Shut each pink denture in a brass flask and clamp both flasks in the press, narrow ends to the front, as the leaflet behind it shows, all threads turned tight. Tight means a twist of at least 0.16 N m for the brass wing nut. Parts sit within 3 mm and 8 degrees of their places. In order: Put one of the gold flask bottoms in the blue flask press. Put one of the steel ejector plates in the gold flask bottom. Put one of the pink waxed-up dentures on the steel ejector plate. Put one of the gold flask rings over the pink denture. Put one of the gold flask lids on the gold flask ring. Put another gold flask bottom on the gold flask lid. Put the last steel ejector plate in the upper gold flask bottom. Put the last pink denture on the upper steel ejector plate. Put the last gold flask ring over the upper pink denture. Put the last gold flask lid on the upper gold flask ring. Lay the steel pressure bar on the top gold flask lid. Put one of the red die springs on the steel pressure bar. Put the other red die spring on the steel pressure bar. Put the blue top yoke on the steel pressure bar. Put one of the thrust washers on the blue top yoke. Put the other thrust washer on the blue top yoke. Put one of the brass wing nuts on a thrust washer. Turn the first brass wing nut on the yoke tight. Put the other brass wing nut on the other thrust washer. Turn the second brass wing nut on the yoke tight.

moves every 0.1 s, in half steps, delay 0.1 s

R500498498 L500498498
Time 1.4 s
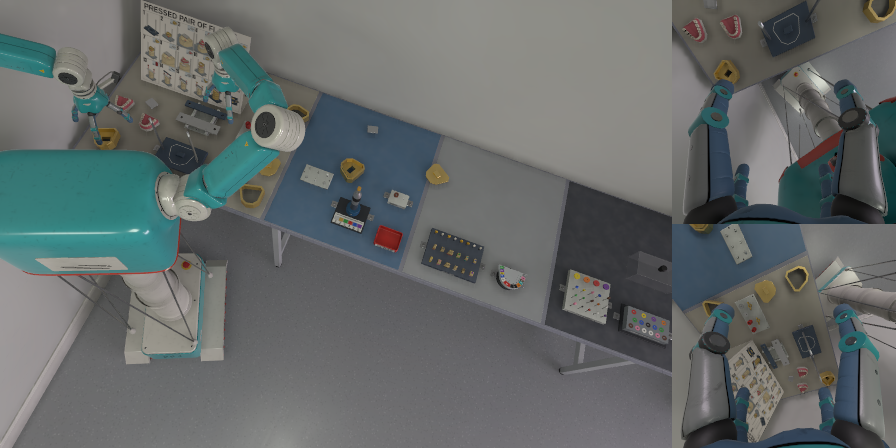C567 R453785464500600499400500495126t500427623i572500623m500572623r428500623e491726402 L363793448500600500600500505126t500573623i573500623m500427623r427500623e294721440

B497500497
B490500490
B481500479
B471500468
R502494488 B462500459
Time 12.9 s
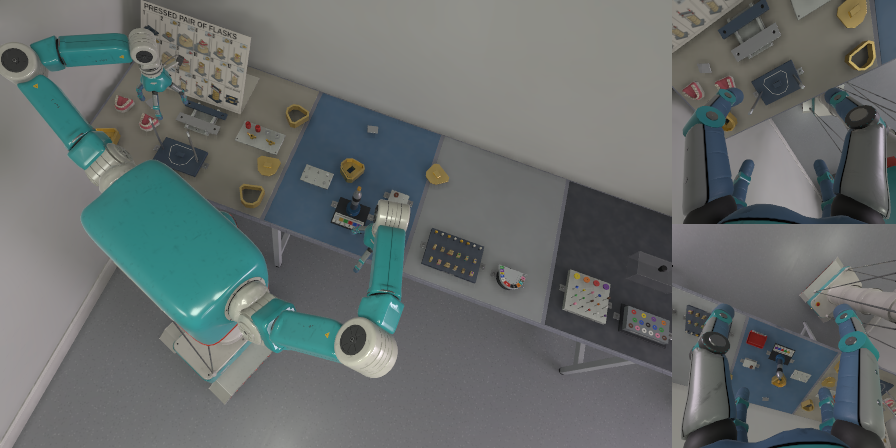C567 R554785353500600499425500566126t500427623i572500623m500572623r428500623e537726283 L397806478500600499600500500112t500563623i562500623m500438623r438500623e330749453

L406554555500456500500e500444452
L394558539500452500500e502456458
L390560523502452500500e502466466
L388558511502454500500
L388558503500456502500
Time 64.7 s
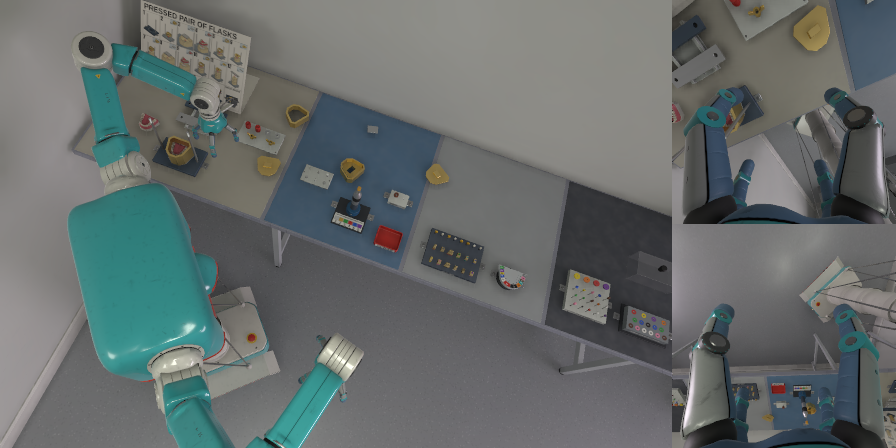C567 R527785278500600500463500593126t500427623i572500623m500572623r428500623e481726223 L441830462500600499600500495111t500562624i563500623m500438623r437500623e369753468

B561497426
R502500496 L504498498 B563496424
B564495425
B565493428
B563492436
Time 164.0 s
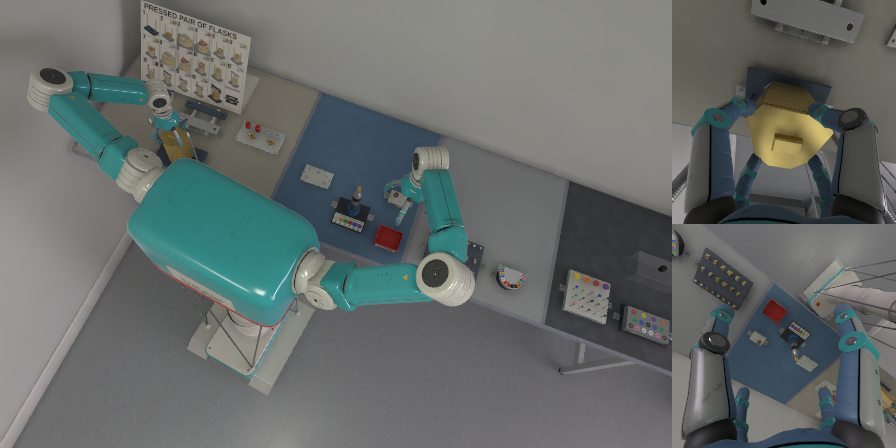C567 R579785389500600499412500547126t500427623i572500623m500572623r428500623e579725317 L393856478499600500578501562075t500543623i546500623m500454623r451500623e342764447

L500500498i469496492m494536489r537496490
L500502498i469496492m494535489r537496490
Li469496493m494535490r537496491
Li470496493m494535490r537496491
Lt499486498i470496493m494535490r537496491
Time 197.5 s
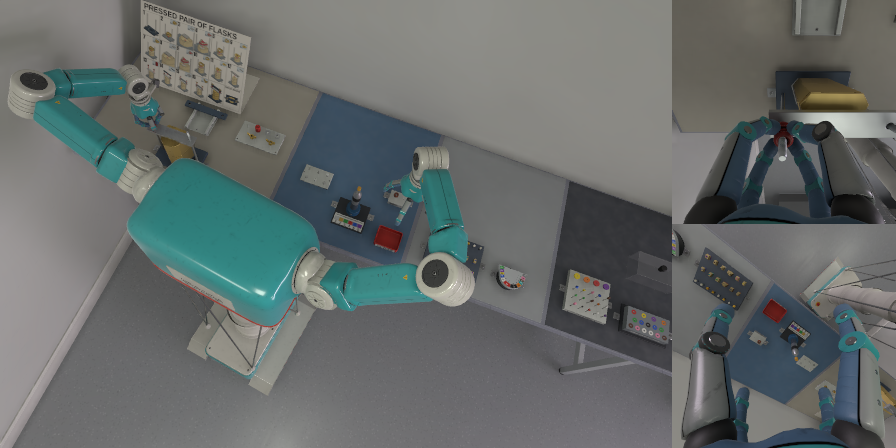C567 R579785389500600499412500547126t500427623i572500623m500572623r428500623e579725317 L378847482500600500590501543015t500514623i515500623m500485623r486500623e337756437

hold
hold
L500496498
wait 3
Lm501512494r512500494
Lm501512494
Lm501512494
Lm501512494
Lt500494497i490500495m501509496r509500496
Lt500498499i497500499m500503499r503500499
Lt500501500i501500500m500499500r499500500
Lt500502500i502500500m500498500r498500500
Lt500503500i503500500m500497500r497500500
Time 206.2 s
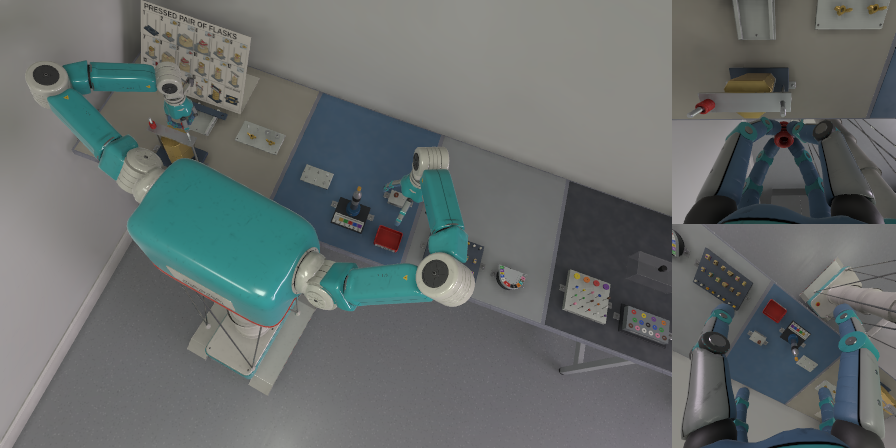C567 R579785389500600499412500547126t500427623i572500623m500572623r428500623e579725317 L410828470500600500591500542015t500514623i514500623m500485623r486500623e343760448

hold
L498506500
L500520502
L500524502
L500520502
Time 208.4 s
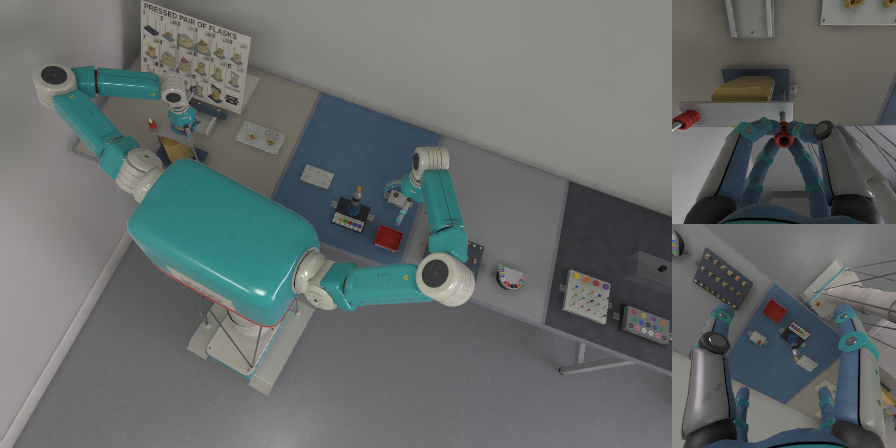C567 R579785389500600499412500547126t500427623i572500623m500572623r428500623e579725317 L410839471500600499591501542015t500514623i514500623m500485623r486500623e344765451

L500508500
L500510498
L500508498
L500498500
hold
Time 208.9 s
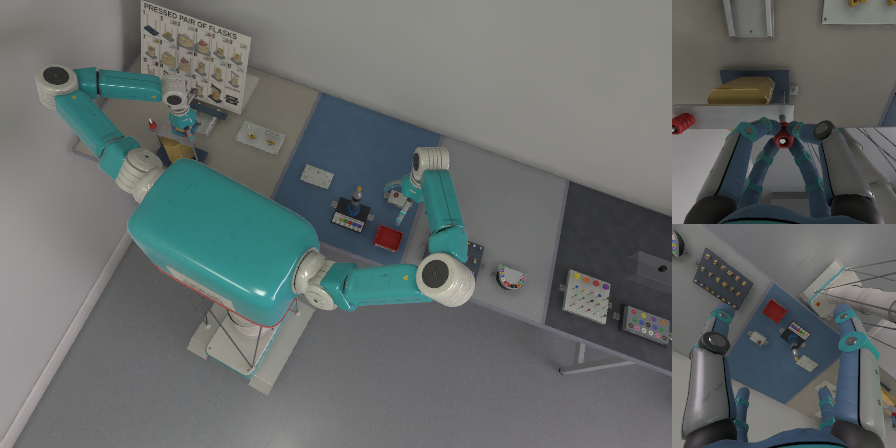C567 R579785389500600499412500547126t500427623i572500623m500572623r428500623e579725317 L410841471500600500591501542015t500513623i514500623m500485623r486500623e345766451

L500498498
L500498498
hold
hold
L498500500500498500500
hold
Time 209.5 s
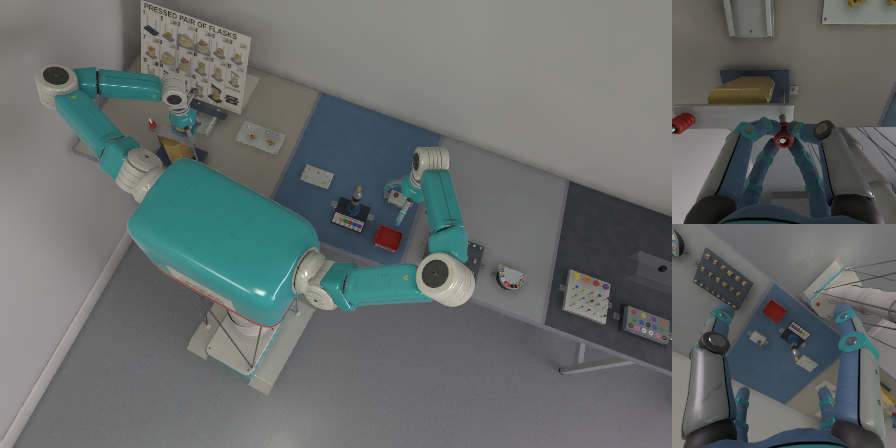C567 R579785389500600499412500547126t500427623i572500623m500572623r428500623e579725317 L410841471500600499591501542015t500513623i514500623m500485623r486500623e345766451

hold
L498500498500502500500
hold
L500502498
hold
L500502498500498500500m500513493r512500494
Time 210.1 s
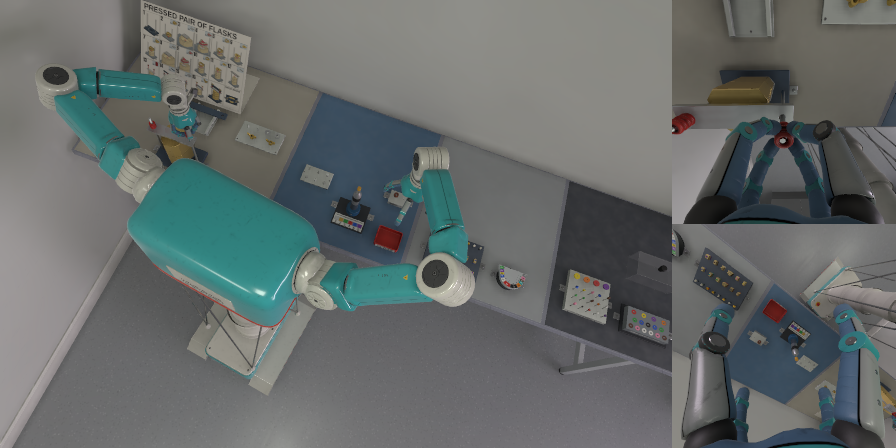C567 R579785389500600499412500547126t500427623i572500623m500572623r428500623e579725317 L410841471500600500591501542015t500513623i514500623m500485623r486500623e345766451

hold
L502502500
hold
L500502500500502500500
hold
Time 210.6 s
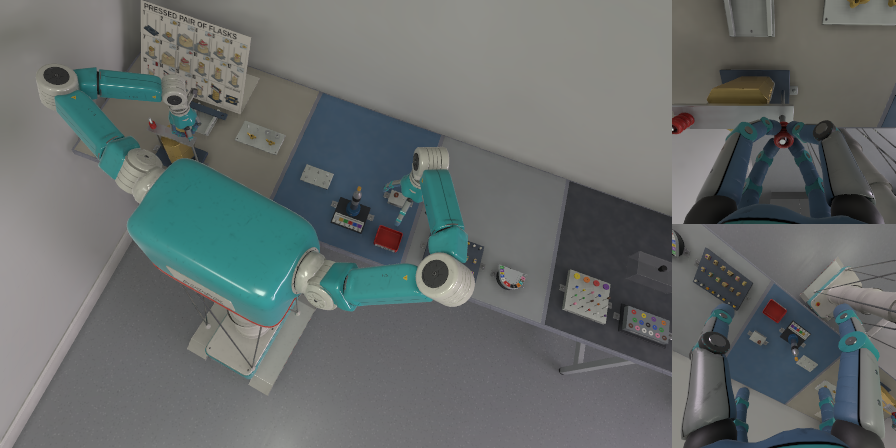C567 R579785389500600499412500547126t500427623i572500623m500572623r428500623e579725317 L410841471499600499590501543015t500513623i514500623m500485622r486500623e345766451

hold
L498496500500498500500
hold
L498498500
hold
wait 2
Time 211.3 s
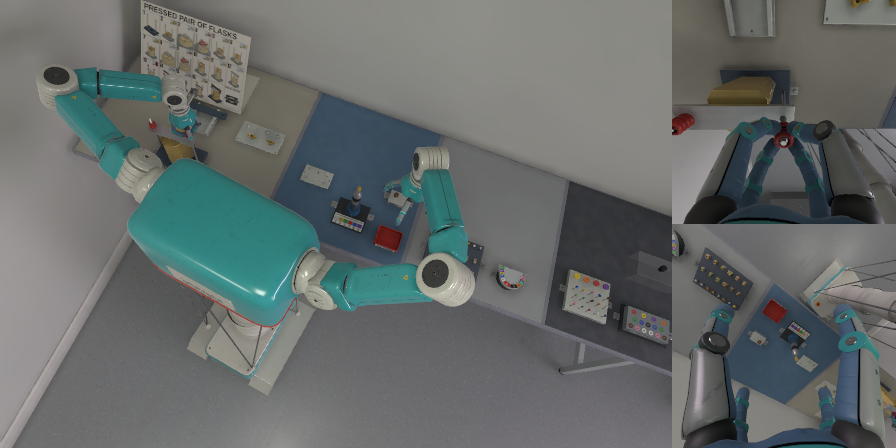C567 R579785389500600499412500547126t500427623i572500623m500572623r428500623e579725317 L410842471499600499590501543015t500514623i514500623m500485622r486500623e345766451

L500500498
L502504498
L502508498
L500508498
L500508498
L500510498
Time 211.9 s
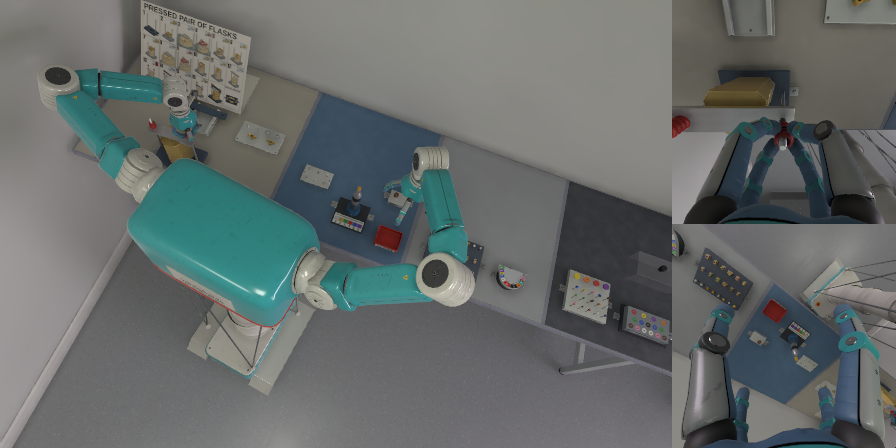C567 R579785389500600499412500547126t500427623i572500623m500572623r428500623e579725317 L410844471499600500590501543015t500514623i514500623m500485622r486500623e345767452

L500510500
L500508500
L500508500
L500508498
L500506498
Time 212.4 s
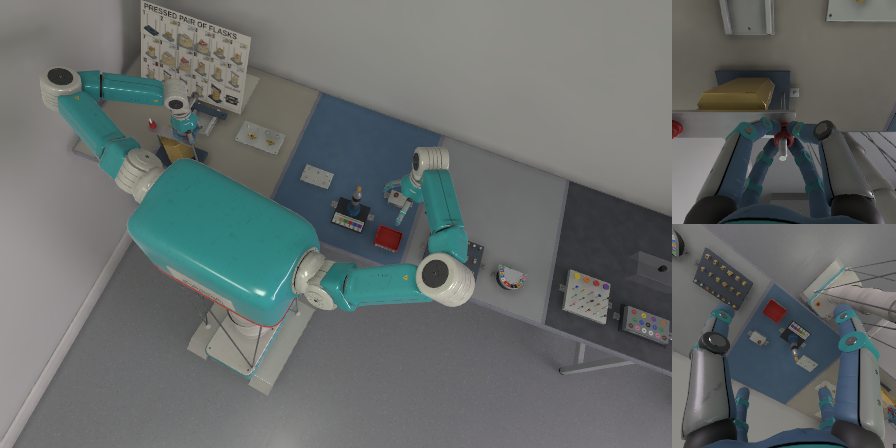C567 R579785389500600499412500547126t500427623i572500623m500572623r428500623e579725317 L410847471499600499590501543015t500513623i514500623m500485622r486500623e345769452

hold
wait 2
Lt500496498i493500496m500506497r506500497
Lt500499500i499500500m500501500r501500500
Lt500502500i501500500m500499500r499500500
Lt500503500i503500500m500498500r497500500
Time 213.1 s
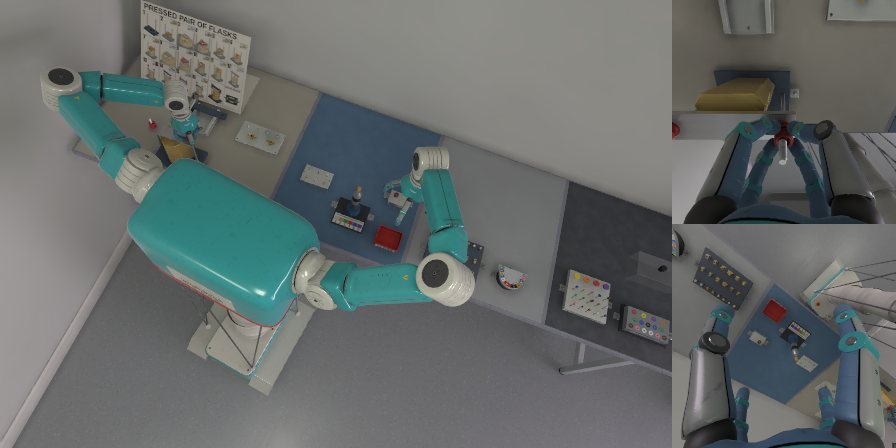C567 R579785389500600499412500547126t500427623i572500623m500572623r428500623e579725317 L410848471499600499590501543016t500514623i514500623m500484623r485500623e345769453

Lt500504500i504500500m500497500r496500500
Lt500508500i509500500m500492500r492500500
Lt500515500i516500499m500484500r485500500
Lt500514500m500486500r486500500
Li510500500
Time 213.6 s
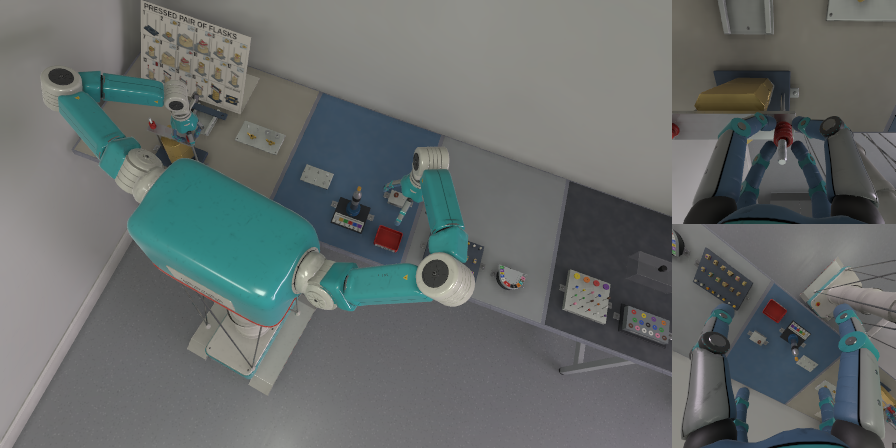C567 R579785389500600499412500547126t500427623i572500623m500572623r428500623e579725317 L410848471499600499590501543034t500524623i523500623m500476623r477500623e345769453

hold
hold
hold
L500492500
L500484500
L498466500
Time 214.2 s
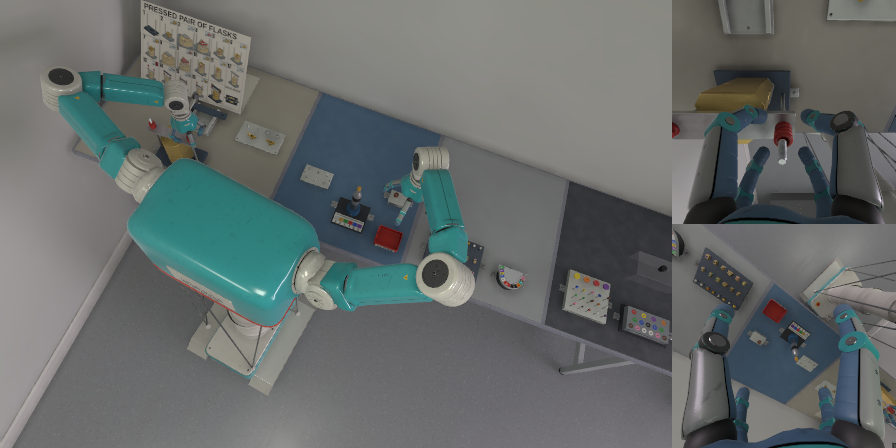C567 R579785389500600499412500547126t500427623i572500623m500572623r428500623e579725317 L410847471499600499590501543053t500533623i533500623m500467623r467500623e345769452

L498444498
L500426506500508500500
L502420516500518500500
L504448538500528500500
L503496564500538498500
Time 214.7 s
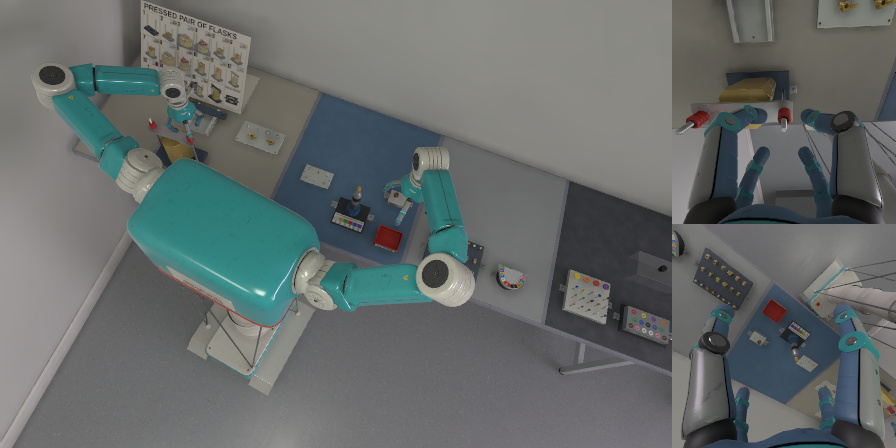C567 R579785389500600499412500547126t500427623i572500623m500572623r428500623e579725317 L410832472499600500593501537053t500533623i533500623m500467623r467500623e344763450

L503542582500556498500
L503570588500578500500
L505580590502596500500e538552540
L505578586502602498500
L505576588502600498500
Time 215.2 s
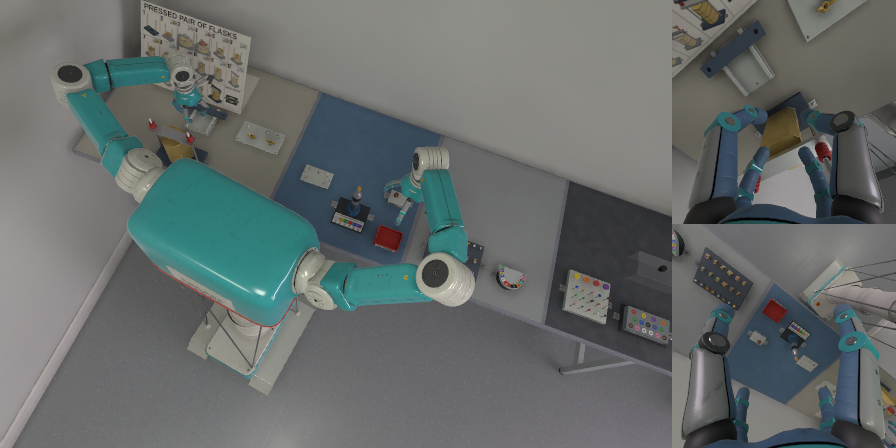C567 R579785389500600499412500547126t500427623i572500623m500572623r428500623e579725317 L411843494499600499598500478053t500533623i533500623m500467623r467500623e352773459

L505582592502596498500
L503584592502584498500
L503578586502562500500
L503562570502538500500
L502544552502522500500
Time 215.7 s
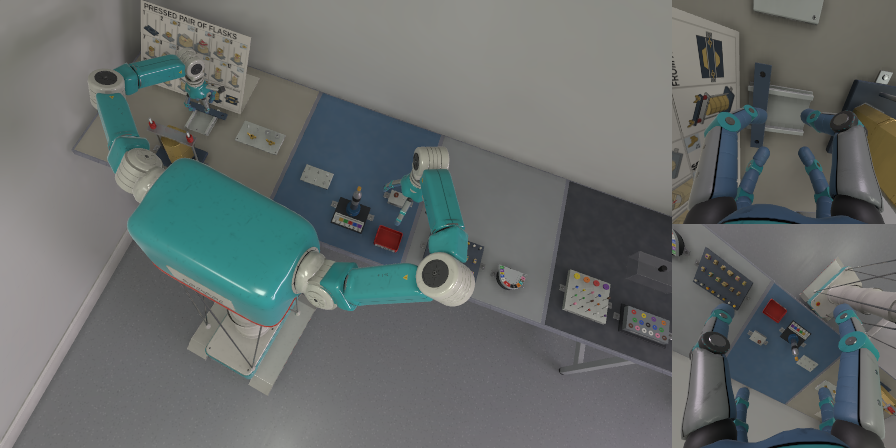C567 R579785389500600499412500547126t500427623i572500623m500572623r428500623e579725317 L412865518500600499553499415053t500533623i533500623m500467623r467500623e367789468

L500526530502512500500
L500508512
L500498502
hold
hold
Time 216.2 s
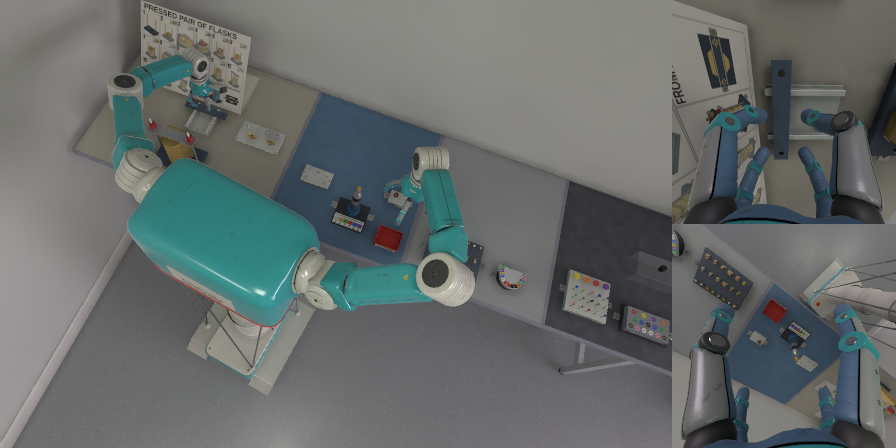C567 R579785389500600499412500547126t500427623i572500623m500572623r428500623e579725317 L413872526499600499544500410053t500533623i533500623m500467623r467500623e375794470

L494512504
L488530508500502500500
L488540506
L494542502
L498536500
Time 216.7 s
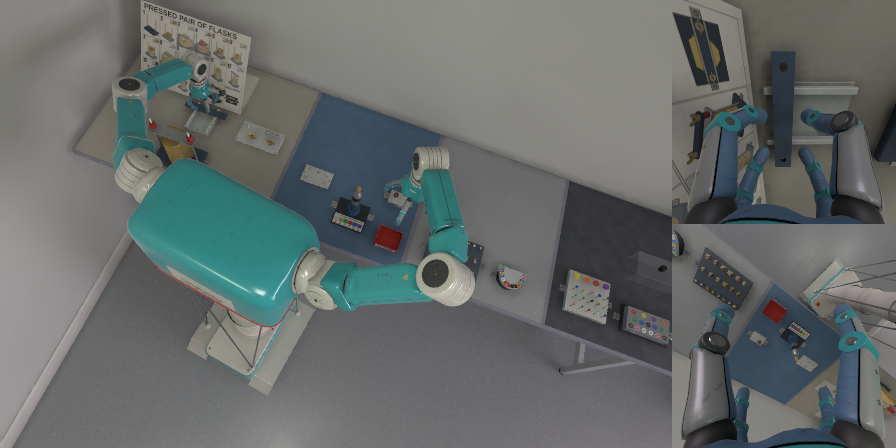C567 R579785389500600499412500547126t500427623i572500623m500572623r428500623e579725317 L411879527499600499543499410053t500533623i533500623m500467623r467500623e378798470

L500530498
L498522500
L498516500
L500506498
hold
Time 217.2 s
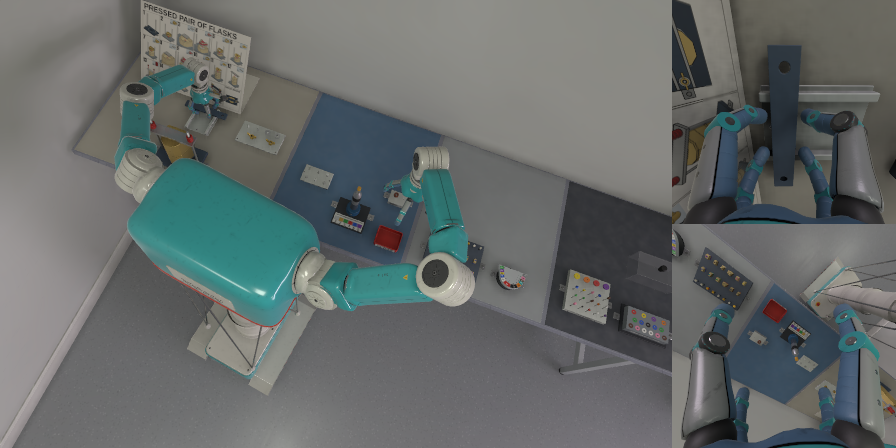C567 R579785389500600499412500547126t500427623i572500623m500572623r428500623e579725317 L410886527499600499543499410053t500533623i533500623m500467623r467500623e381802469

hold
hold
Lt500492500i491500500m500508500r508500500
Lt500488500i487500500m500512500r512500500
Lt500488500i487500500m500512500r512500500
Lt500498499i497500498m500502499r502500499
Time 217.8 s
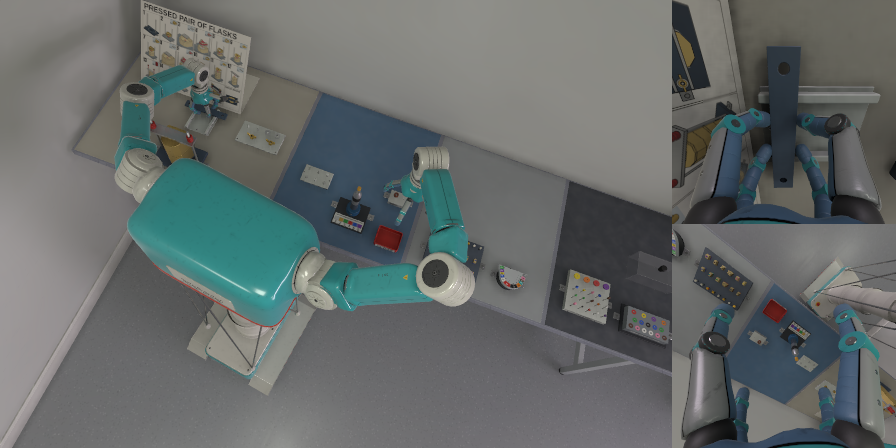C567 R579785389500600499412500547126t500427623i572500623m500572623r428500623e579725317 L411886527499600499543500410038t500525623i526500624m500474623r474500623e381803469

Lt500492496i486500493m500512494r512500494
Lt500484491i474500486m500524487r524500487
Lt500479488i470500482m500529483r529500483
Lt500481490m500527485r527500485
L500490500
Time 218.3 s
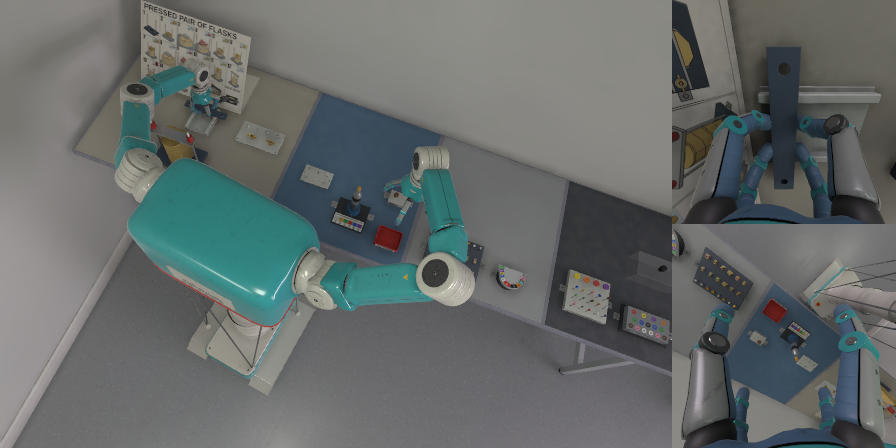C567 R579785389500600499412500547126t500427623i572500623m500572623r428500623e579725317 L411887527499600499543499410033t500523622i524500622m500476622r477500622e381803469

L500482500i472500484
L498462498
L498438494
L494412482
L488394462
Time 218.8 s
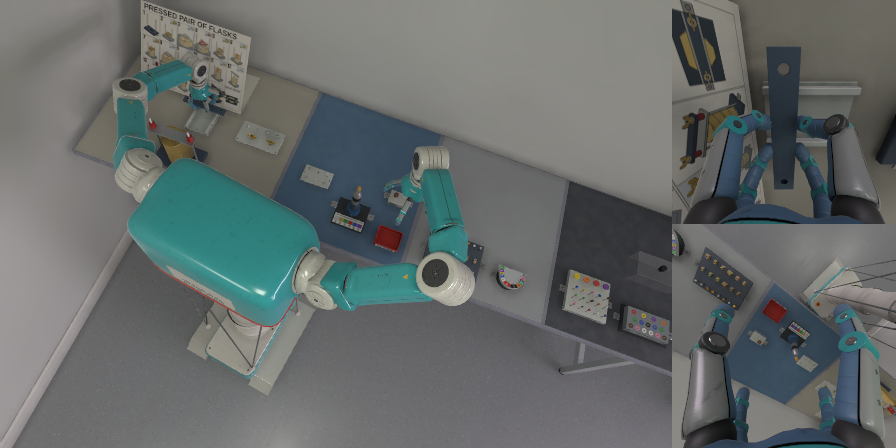C567 R579785389500600499412500547126t500427623i572500623m500572623r428500623e579725317 L410877527499600499543500410033t500523622i524500622m500476622r477500622e378798470

L480388442
L473394424
L469402410
L469408406
L471414410
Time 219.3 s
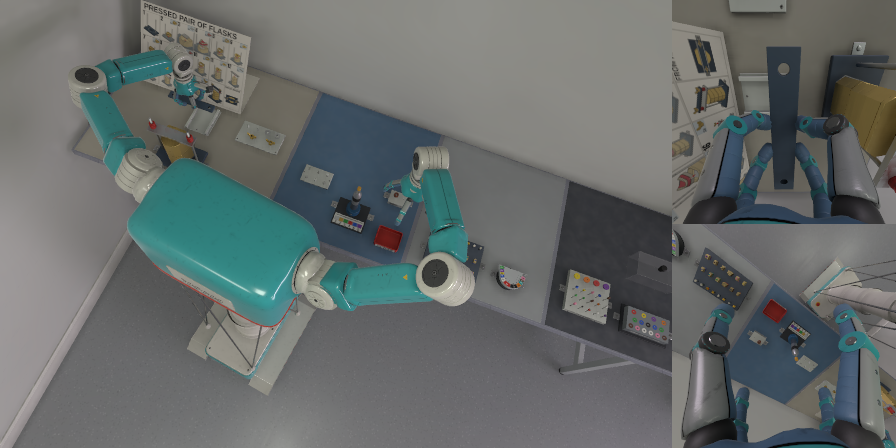C567 R579785389500600499412500547126t500427623i572500623m500572623r428500623e579725317 L404850508499600500543500410033t500523622i523500622m500476622r477500622e357779462

L477424422
L481438436
L484454454
L490472472
L496486488
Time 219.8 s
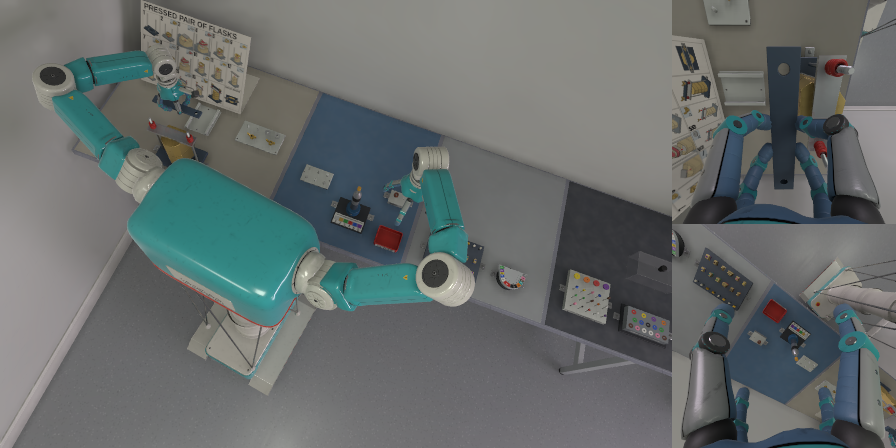C567 R579785389500600499412500547126t500427623i572500623m500572623r428500623e579725317 L399834490499600500543500410033t500523622i523500622m500476622r477500622e343764449

hold
hold
hold
L490498476
L480500454
